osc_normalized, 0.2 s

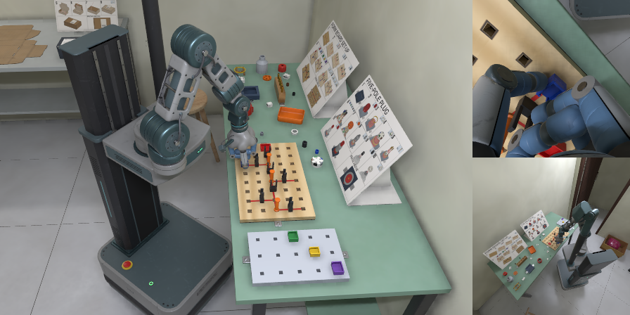R 295 206 38, 9 8 -99, -65 76 0, 17, tips 0 -19 157, -15 0 129, 0 17 157, 23 0 97. Base. Camera 934 -705 1042, -45 60 -66, 80 60 1

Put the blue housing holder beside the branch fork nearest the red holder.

[0.000, 0.000, 0.000, 0.000, 0.000, 0.000, 0.60, 0.000, -0.075, -0.010, 0.000, 0.000, 0.000, 0.000, 0.076, 0.015, 0.000, 0.000, 0.000, 0.000, 0.000, 0.000]
